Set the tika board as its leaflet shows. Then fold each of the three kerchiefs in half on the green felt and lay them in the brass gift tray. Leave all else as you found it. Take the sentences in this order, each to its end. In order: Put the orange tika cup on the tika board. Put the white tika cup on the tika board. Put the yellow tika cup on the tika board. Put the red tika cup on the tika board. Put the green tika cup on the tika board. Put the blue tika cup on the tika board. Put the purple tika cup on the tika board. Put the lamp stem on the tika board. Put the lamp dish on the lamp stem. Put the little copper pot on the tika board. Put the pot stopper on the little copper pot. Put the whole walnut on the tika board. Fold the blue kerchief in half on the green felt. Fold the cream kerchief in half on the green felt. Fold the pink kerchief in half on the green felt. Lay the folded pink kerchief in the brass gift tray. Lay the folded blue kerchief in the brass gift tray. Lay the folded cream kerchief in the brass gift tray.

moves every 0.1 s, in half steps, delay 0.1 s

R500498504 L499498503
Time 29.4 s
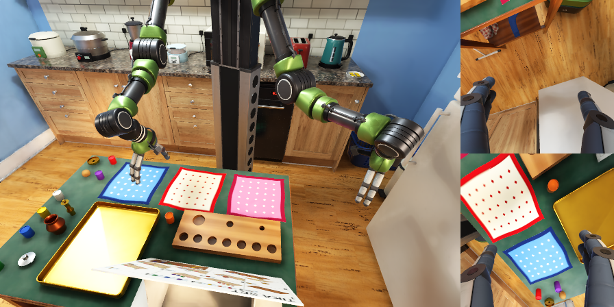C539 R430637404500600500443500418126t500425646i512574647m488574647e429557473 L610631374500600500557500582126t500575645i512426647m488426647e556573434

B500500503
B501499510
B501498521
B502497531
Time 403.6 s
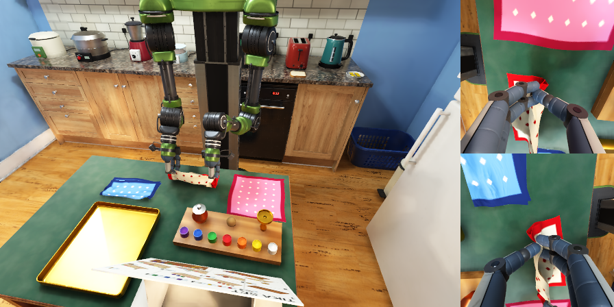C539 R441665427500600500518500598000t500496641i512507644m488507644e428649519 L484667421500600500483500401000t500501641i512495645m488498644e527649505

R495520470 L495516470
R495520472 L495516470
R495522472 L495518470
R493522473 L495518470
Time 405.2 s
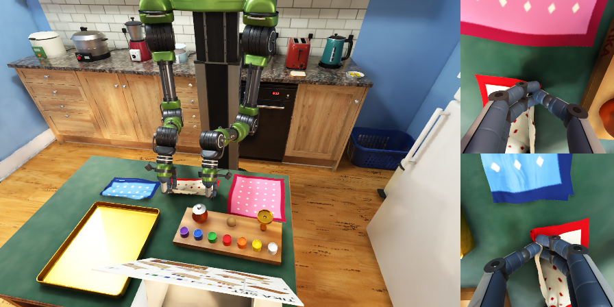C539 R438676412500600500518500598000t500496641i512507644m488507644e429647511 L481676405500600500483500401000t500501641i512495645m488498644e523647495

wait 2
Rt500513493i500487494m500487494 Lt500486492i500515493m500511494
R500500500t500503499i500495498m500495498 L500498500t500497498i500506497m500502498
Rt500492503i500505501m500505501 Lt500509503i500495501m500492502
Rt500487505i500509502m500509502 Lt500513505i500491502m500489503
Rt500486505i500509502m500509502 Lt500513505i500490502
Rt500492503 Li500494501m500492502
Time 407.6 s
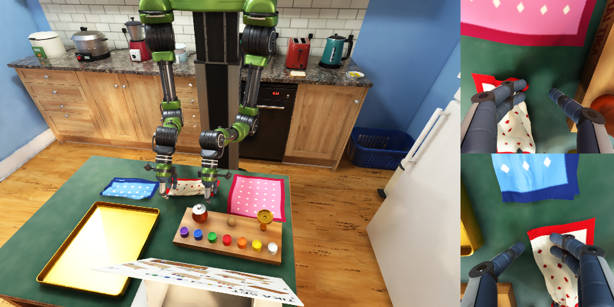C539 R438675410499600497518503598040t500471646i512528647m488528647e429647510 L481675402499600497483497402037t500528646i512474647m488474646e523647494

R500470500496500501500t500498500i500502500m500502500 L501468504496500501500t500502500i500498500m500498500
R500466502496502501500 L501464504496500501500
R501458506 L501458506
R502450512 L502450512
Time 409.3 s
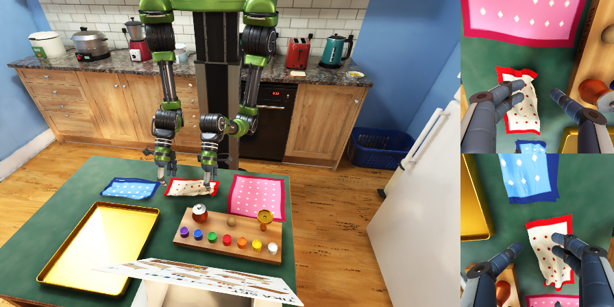C539 R438660414499600494519506598045t500469646i512530647m488531647e429646510 L481661407498600492483492402039t500529646i512472647m488473646e522647495

L484526515488500502500t500495499i500504499m500503499
L484532515488500502500t500489497i500508498m500508498
L486534513488500502500t500499500i500501500m500501500
R500498502 L490534510488500502500t500495499i500505500m500505500
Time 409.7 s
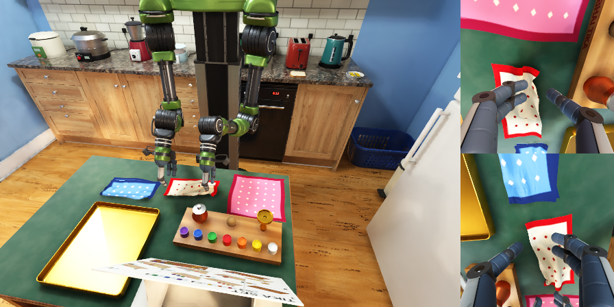C539 R438660414499600494519506598045t500469646i512530647m488531647e429646510 L478665409497599486483486402025t500521644i512478645m488478645e524648500

L493532505490500502500t500502501i500500501m500500501
L494532503492500501500t500498500i500501500m500501500
L498530498494500501500t500503502i500499501m500499501
L498526498t500499500i500502500m500502500
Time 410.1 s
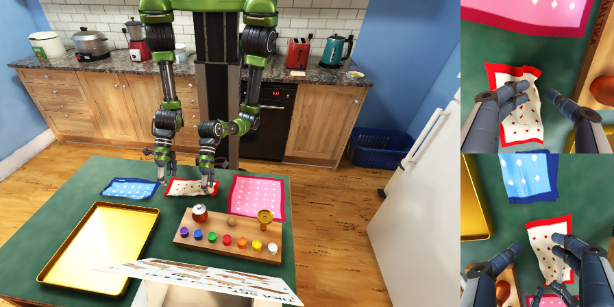C539 R438660414499600494519506598045t500469646i512530647m488531647e429646510 L477671409497598481483481403024t500521644i512479646m488479646e526649504

L499524496t500501501i500500501m500500501
L499520496
L499516494i500499500
L499512492
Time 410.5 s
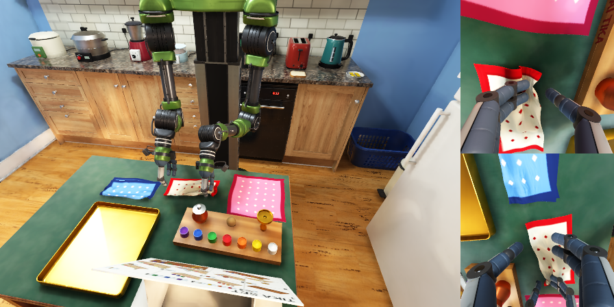C539 R438660414499600494519506598045t500469646i512530647m488531647e429646510 L477675408496598480483480403025t500522646i512479647m488479647e527649506

L498506488
L498504486
L497502484
L497500484
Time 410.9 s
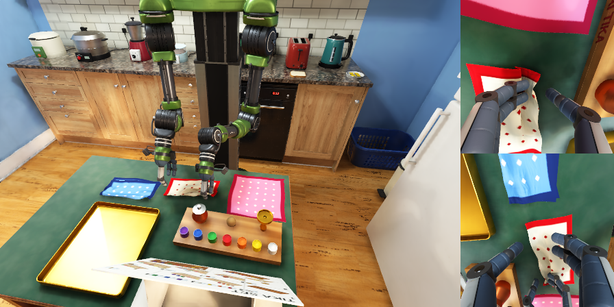C539 R438660414499600494519507598045t500469646i512530647m488531647e429646510 L477676406496598480483480403026t500522646i512479646m488479647e527649505

L497498482
L497498482
L497498484
L497498484
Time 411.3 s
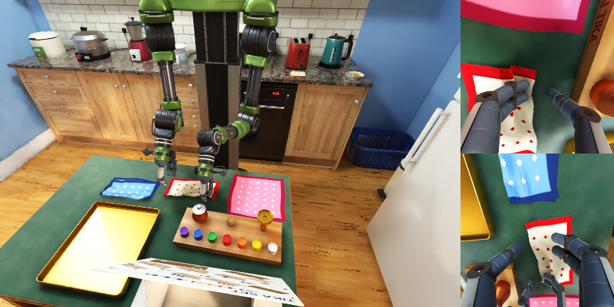C539 R438660414499600494519506598045t500469646i512530647m488531647e429646510 L476676403496598480483480403026t500522646i512479646m488479647e525648502

L498498486
L498498486
L498498490
L499498494
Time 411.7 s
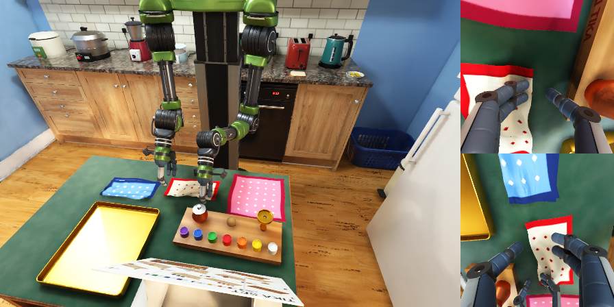C539 R438660414499600494519506598045t500469646i512530647m488531647e429646510 L476676401496598480483480403026t500522646i512479646m488479647e524648500

hold
hold
L500500500
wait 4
L500498500498500500500i500501500m500501500
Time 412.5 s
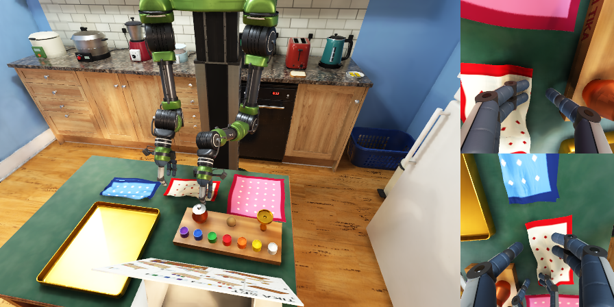C539 R438660414499600494519506598045t500469646i512530647m488531647e429646510 L475676400496598480483480403026t500522646i512479647m488479647e524648499

L500498498496500501500t500499500i500500501
L499498496492500501500t500496499i500503500m500504499
L499498494490500502500t500496500i500503500
L499498492488500502500t500496499i500504499m500504499
L498496490486500502500t500493498i500506498m500506499
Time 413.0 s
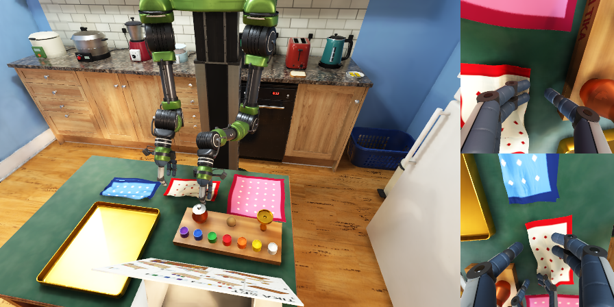C539 R438660414499600494519506598045t500469646i512530647m488531647e429646510 L475676399496597477484477404021t500519645i512481647m488482646e524648500

L498494490486500502500t500499500i500502500m500501500
L499490492488500502500t500502501i500500501m500499501
L499482494i500498501
L502474498t500504500i500497500m500497500
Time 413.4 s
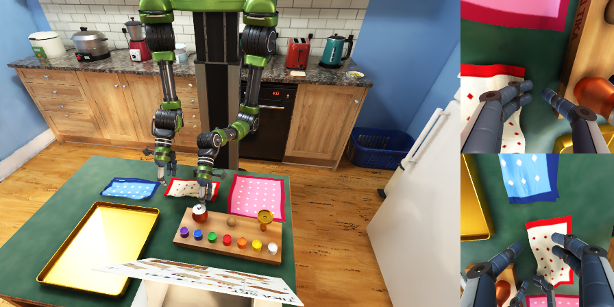C539 R438660414499600494519506598045t500469646i512530647m488531647e429646510 L475676398495596471484471406013t500515645i512484646m488485646e525648502

L505466503502500500500t500502500i500498500m500498500
L508460511508500499500t500503500i500497500m500497500
L511456518512500498500m500497500
L514454524516500497500t500504500i500496500m500496500
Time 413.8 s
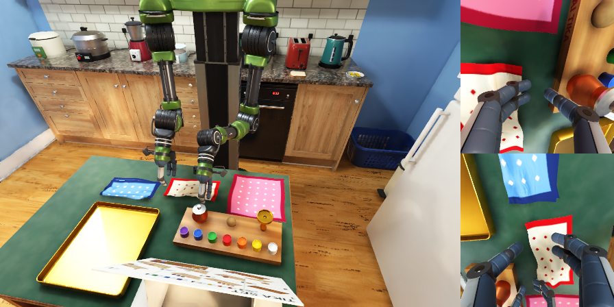C539 R438660414499600494519506598045t500469646i512530647m488531647e429646510 L476671397495595470484470406021t500520645i512481647m488482646e525648501

L517458530518500497500
L518462535520500497500t500504500i500496500m500496500
L519466543522500496500
L519468552524500496500t500503500i500497500m500497500
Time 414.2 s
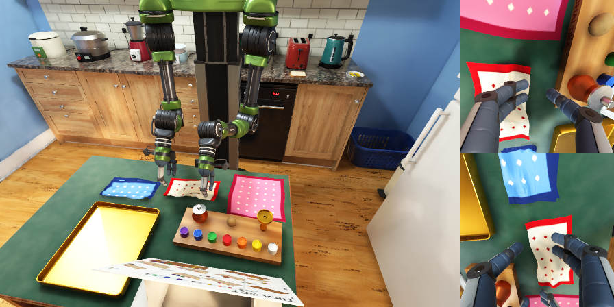C539 R438660414499600494519506598045t500469646i512530647m488531647e429646510 L478665401496597478484477404028t500523645i512478647m488478647e524648499

L519472554522500496500
L519478552520500497500i500498500m500498500
L518484544518500497500t500501500
L514490534514500498500
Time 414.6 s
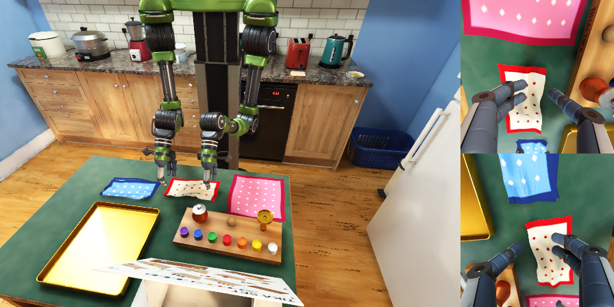C539 R438660414499600494519506598045t500469646i512530647m488531647e429646510 L481660410498600490483490402034t500526645i512475647m488475647e523647498

L508494521
L504496511
hold
hold
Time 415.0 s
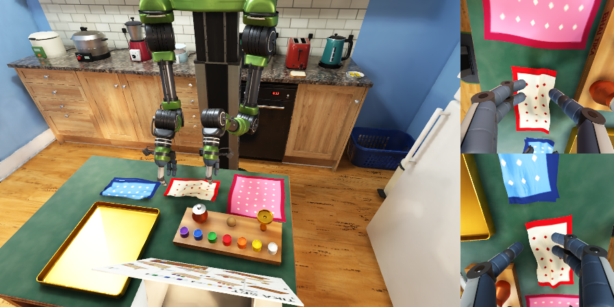C539 R438660414499600494519506598045t500469646i512530647m488531647e429646510 L483659414499600496483496401036t500527645i512474647m488474647e523648498

hold
hold
B500506500
B500518500
B500531500
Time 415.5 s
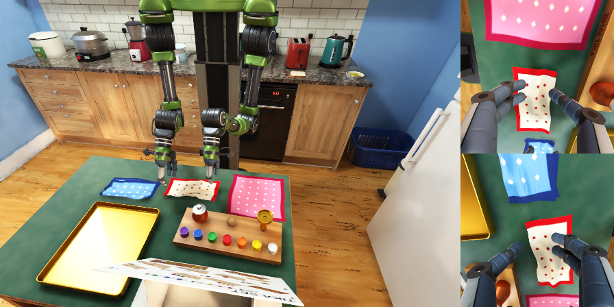C539 R439660414499600494519506598045t500469646i512530647m488531647e430646509 L484659414499600497483496401036t500527645i512474647m488474647e524647498

B500542500
B500551500
L504500501500500500500 B499558500
B499562500
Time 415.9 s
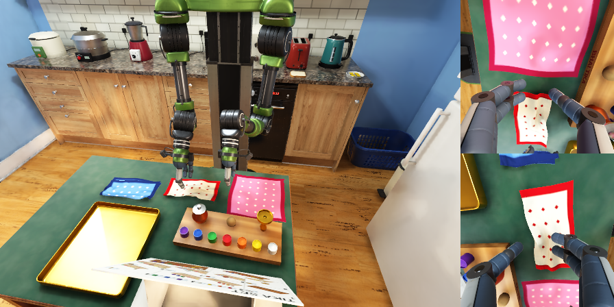C539 R456660411499600494519506598045t500469646i512530647m488531647e447646507 L500659411499600497483496401036t500527645i512474647m488474647e541648495

L498498502 B500564500
B500564500
B499561500
B499556500
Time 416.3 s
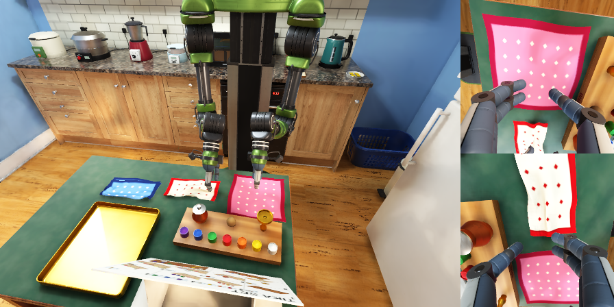C539 R486660406499600494519506598045t500469646i512530647m488531647e474646502 L530659406499600497483497401036t500527645i512474647m488474647e568647490

B500548500
B500538500
B500526500
B500514500
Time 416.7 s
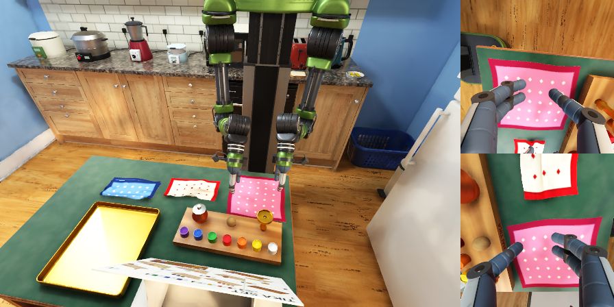C539 R506660403498600494519507598045t500469646i512530647m488531647e495646499 L550659403499600497483497401036t500527645i512474647m488474647e589647487

hold
hold
hold
hold
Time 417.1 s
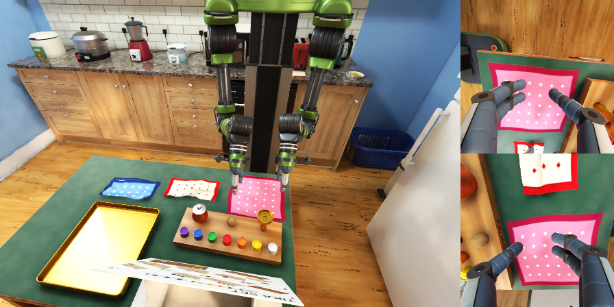C539 R507660403499600494519506598045t500469646i512530647m488531647e498646498 L551659403499600497483497401036t500527645i512474647m488474647e592647486

hold
R503500504t500498500i500502500m500502500 L502502502t500501500i500498500m500498500
R499504506502500500500t500497500i500503500m500503500 L498504500t500504500i500496500m500496500
R498508511t500496500i500504500m500504500 L494510501502500500500t500504500i500496500m500496500
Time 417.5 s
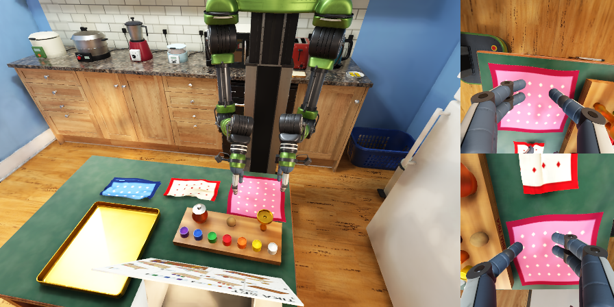C539 R507660403499600494519506598046t500468646i512531647m488531647e498646498 L552659403499600497483497401037t500528645i512473647m488473647e592647486

R496510515504500499500 L494514499t500504500i500497500m500497500
R497514517504500499500t500495500i500505500m500505500 L494518499t500506500i500495500m500495500
R497516519504500499500t500497500i500503500m500503500 L494522499502500500500t500504500m500496500
R497520519504498499500t500494500i500506500m500506500 L494524499t500507500i500492500m500492500
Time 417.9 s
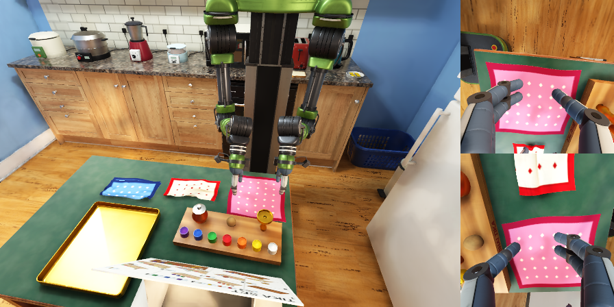C539 R507662405499600496519504598055t500463646i512536647m488536647e498647500 L551661402499600498483498401048t500533645i512468647m488469647e592647486

R497520517504498499500t500497500i500504500m500503500 L494526499502498500500t500503500i500496500m500496500
R498522512504500499500t500494500i500506500m500506500 L496526499502498500500t500507500i500492500m500492500
R498524511504500499500t500496500i500504500m500504500 L496526501t500504500i500496500m500496500
R500526510504500499500t500494500i500506500m500506500 L496526501502500500500t500508500i500493500m500492500
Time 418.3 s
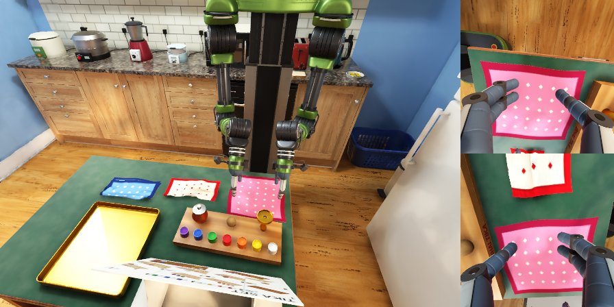C539 R506665407500600498518502598066t500458646i512541647m488541647e497647502 L550666402500600499484499401061t500539645i512462647m488462647e592648487

R500528510504500499500i500504500 L496528501502500500500t500504500i500497500m500497500
R499528508504500499500t500494500i500506500m500506500 L496528501504500499500t500507500i500493500m500493500
R499528508 L498528500t500503500i500496500m500496500
R499524506502500500500t500495500i500506500m500506500 L498524500t500507500i500492500m500493500
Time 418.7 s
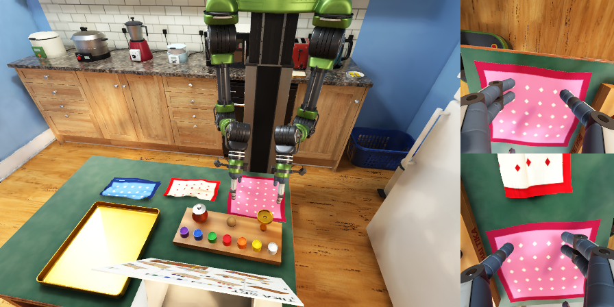C539 R506670408500600500518500598077t500452646i512547647m488546647e497648504 L549670402500600501484501401073t500546646i512456647m488456647e592648487

R501524504t500496500i500505500m500505500 L500524502t500504500i500496500m500496500
R501522504 L500520502t500505500i500495500m500495500
R501520504t500497500m500503500 L500518502t500504500i500496500m500496500
R500516502 L500516502
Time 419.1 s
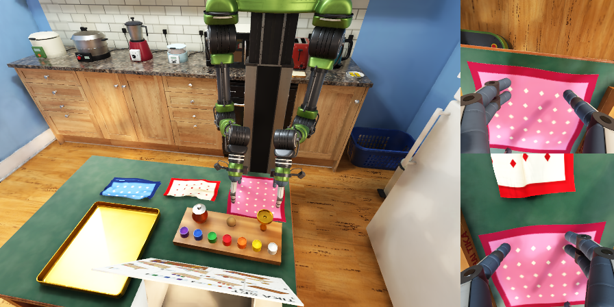C539 R506674409500600501518499598086t500448646i512551647m488551647e497648505 L549674402500600501484501401083t500551646i512451647m488451647e593648488

R500512502i500501500 L500514502
R500510502 L500512502
R500510502 L500510502
R500508502 L500508502
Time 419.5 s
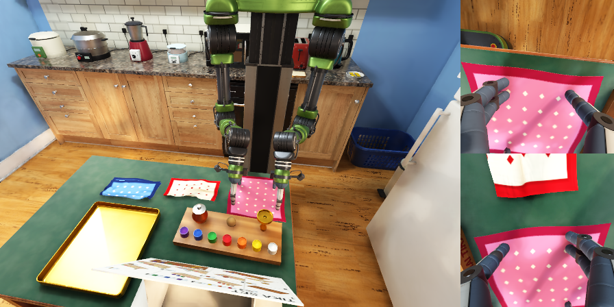C539 R506676409500600501518499598089t500446646i512552647m488553647e496648506 L549676402500600501484501401089t500554646i512448647m488448647e593648489

R500506500
L500504502
hold
R500500502t500501500i500498500m500499500
Rt500505500i500496500m500496500
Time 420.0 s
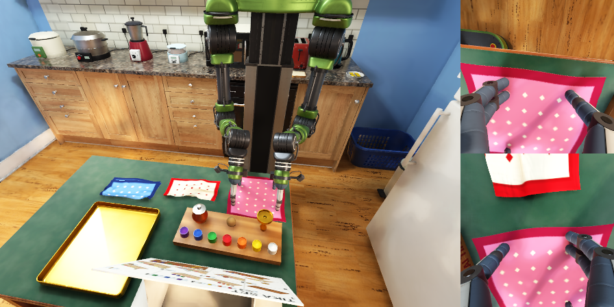C539 R506677409500600501518499598089t500446646i512553647m488553647e496648507 L549677402500600501484501401089t500554646i512448647m488448647e594648489

Rt500508500i500493500m500494500
Rm500494500 Li500499499
Ri500495500
Ri500496500m500496500
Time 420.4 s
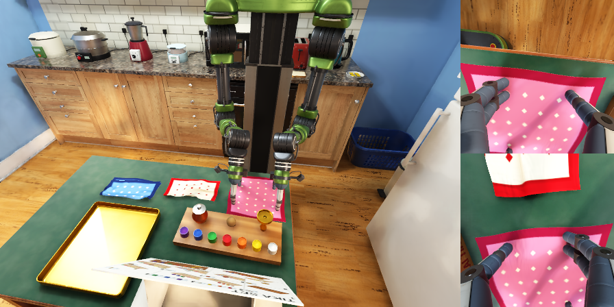C539 R506677409500600501518499598079t500452646i512548647m488548647e496648507 L549677402500600501484501401089t500554646i512447647m488448647e594648489

hold
Lm500499500
hold
Rt500501500
Rt500500499i500499500m500500499
R500502502t500499500i500501500m500501500 L500502500t500499500i500502501m500501500
R500502500t500498500i500503500m500503500 Lt500496500i500504501m500502500
R500502498t500499500i500501500m500501500 L500502498t500492500i500508501m500506500
L499502496t500484500i500513500m500512500
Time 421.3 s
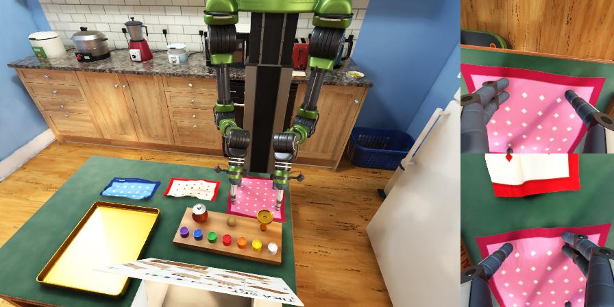C539 R506677409500600501518499598077t500452646i512546647m488547647e496648507 L549677402500600501484501401088t500553645i512448647m488448647e594648489

R499502496t500502500i500499500m500498500 L499502494t500476498i500520499m500518499
R499500496t500504500i500496500m500497500 L499504494t500476497i500521498m500518498
R499500494t500509500i500492500m500492500 L499504496i500516498m500514498
Rt500516498i500486499m500487499 L499502494t500495499i500508499m500505499
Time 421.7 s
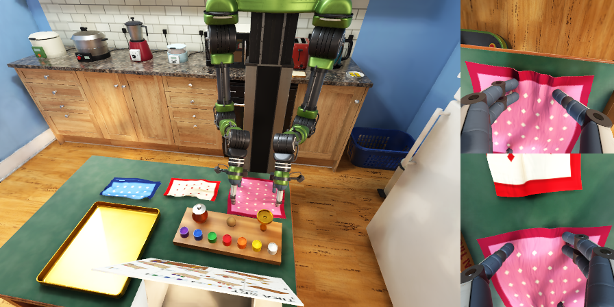C539 R506677408500600501518499598075t500454646i512546646m488546647e496648506 L549678401500600501484501401047t500529644i512463646m488466646e593648488

R499502496t500521497i500482499m500483499 Lt500504502i500503501m500500501
R499502496t500517497i500484498m500485498 L499500492t500516502i500492501m500489501
R499500496i500488499 Lt500509502i500500501m500496501
R499500494t500501500i500495500m500497500 L501502492t500515502i500494501m500493501
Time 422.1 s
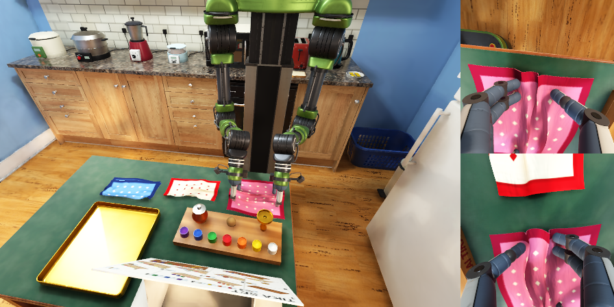C539 R506678407500600501518499598037t500475643i512530645m488529645e497648505 L548678400500600501484501401050t500532644i512464646m488465646e593648488

Rt500495502i500501501m500502501 L501502494t500510501i500497500m500499500
R499500496t500487503i500509502m500509502 L501504492t500511501i500497500m500499500
R499500496t500493502i500504501m500504501 L499504492502500500500t500504501i500501500m500502500
R499500496t500492501i500508501m500505501 L499504492t500497500i500503500
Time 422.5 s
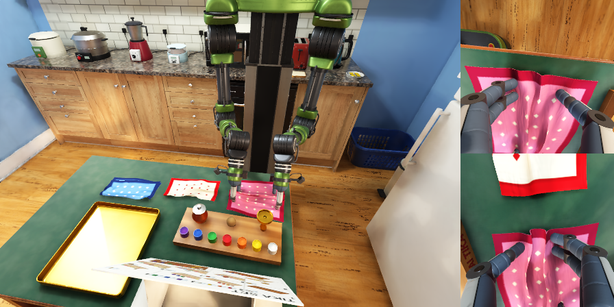C539 R506677406500600501518499598044t500470645i512530646m488532646e497648505 L548677399500600501484501401059t500538645i512461646m488462646e592648487

R499502496t500493501m500503501 Lt500492500i500506500m500505500
Rt500493501i500507501 L499504496t500490498i500508499m500507499
Rt500494501m500502500 Lt500493499m500505499
R500502500i500504500 Lm500503500
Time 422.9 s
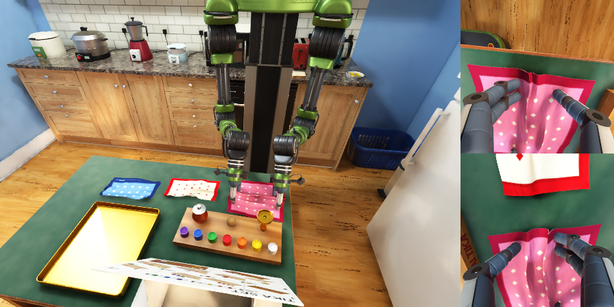C539 R506677406500600501518499598053t500465645i512535647m488535647e497648504 L548677398500600501484501401048t500532645i512467646m488468646e592647486

Rt500495500 Li500502500
Lt500498501
Lt500499501
Ri500501500 Li500500501
Rt500501500i500499500m500498500
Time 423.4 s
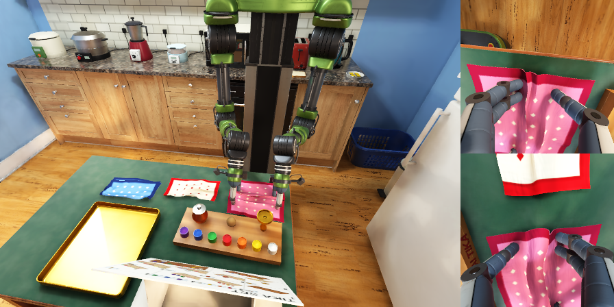C539 R506677405500600501518499598057t500462645i512537646m488535647e497648504 L548677397500600501484501401044t500530645i512469646m488469646e592647486

Rt500507499i500495499m500495499
Rt500515497i500489498m500489498 L502504502
R500500498t500522495i500483497m500483497 Lt500501500
Rt500524493i500480496m500480496 L502502502t500497500i500503500m500502500
R499498496t500516495i500485497m500485497 Lt500492499i500507499m500506500
